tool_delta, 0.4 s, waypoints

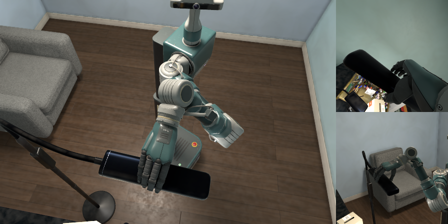R -23 624 201, -22 88 -43, -17 -46 -87, 67, tips 15 7 124, 21 89 125, 4 89 125, -12 89 122, -27 88 109. Camera 2133, 0 84 54, 100 0 0

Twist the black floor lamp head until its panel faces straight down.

R501500500500500500529t499483500i500514500m500517500r500516499l499515494
